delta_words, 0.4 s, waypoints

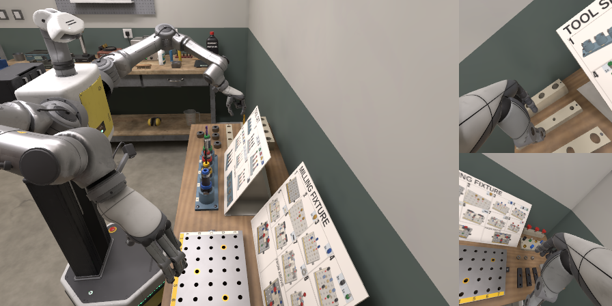R -143 441 323, 0 100 0, 86 0 -51, 104, tips 9 -10 133, 25 112 135, 7 113 135, -11 113 131. L 42 573 1253, 6 100 0, -100 6 -8, 20, tips 14 -25 134, 17 -76 136, 7 -47 80, -11 -44 71. Base. Camera 735, 0 55 84, 100 0 0

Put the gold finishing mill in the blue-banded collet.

R away 1 L right 49 down 51 away 152 ccw 4 open 1t500501500i500500500m500500500r500500500 B500500500
